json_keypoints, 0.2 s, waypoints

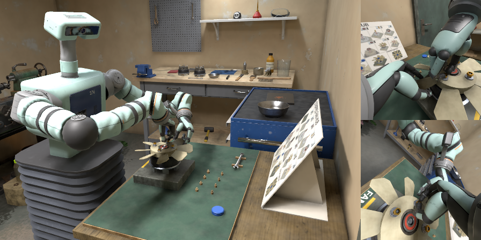R 433 38 139, 0 -2 -100, 19 98 -2, 0, tips 15 30 90, 15 48 92, 5 36 56. L 463 75 120, -26 -59 -76, -92 40 0, 20, tips 13 -17 105, 12 -62 106, 5 -37 60. Base. Camera 885 -912 583, -37 87 -32, 93 37 -4
{"right": {"points": [432.8, 40.1, 259.3, 431.4, 28.0, 139.5, 435.2, 47.7, 139.2], "thumb": [15.0, 29.9, 89.9], "index": [15.2, 48.3, 92.2], "middle": [5.2, 36.3, 55.8]}, "left": {"points": [493.6, 146.0, 212.1, 444.8, 82.7, 120.5, 481.1, 67.0, 120.5], "thumb": [12.7, -17.3, 104.6], "index": [12.3, -62.1, 105.6], "middle": [5.2, -36.8, 59.6]}, "base": [0.0, 0.0, 0.000]}

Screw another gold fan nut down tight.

{"right": {"points": [433.4, 38.4, 259.0, 427.6, 29.2, 139.1, 438.9, 45.7, 138.9], "thumb": [15.4, 34.8, 87.8], "index": [16.5, 41.3, 88.6], "middle": [5.2, 36.3, 54.8]}, "left": {"points": [493.9, 146.1, 212.1, 446.3, 82.4, 120.4, 479.9, 67.8, 120.4], "thumb": [12.4, -18.1, 104.6], "index": [12.6, -58.4, 104.8], "middle": [5.2, -36.9, 59.9]}}
